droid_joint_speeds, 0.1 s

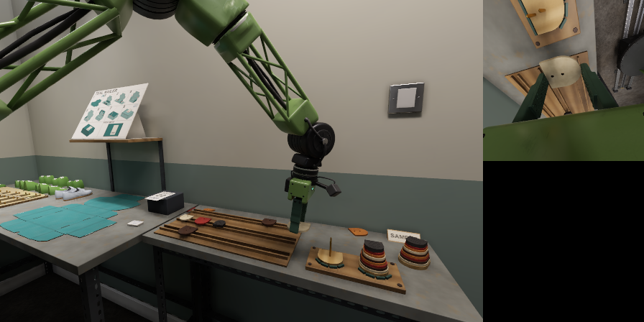R joints 15 45 91 8 48 49, 892 -191 93, -4 12 -99, -94 -35 0, 59. Torso joints 592. Base. Camera 408 -524 357, 65 75 -14, 76 -65 -2

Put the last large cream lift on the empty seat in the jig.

[0.21, 0.17, -0.46, 0.02, 0.32, -0.33, 0.51, 0.000, 0.000, 0.000, 0.00]
